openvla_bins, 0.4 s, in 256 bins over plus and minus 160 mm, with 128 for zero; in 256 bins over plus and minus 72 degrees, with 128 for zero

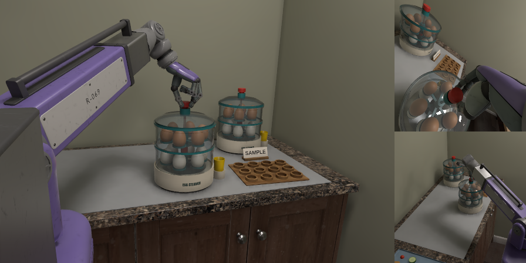R -33 -89 941, -3 96 28, 99 -1 15, 16, tips 3 31 120, 24 64 122, 6 60 121, -8 29 70, -17 31 61. Base. Camera 440, 3 -96 -27

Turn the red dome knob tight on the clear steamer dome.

128 130 125 129 133 129 10 121 117 132 129 135 129 129 133 130 128 128 125 128 128 127 128 128 128
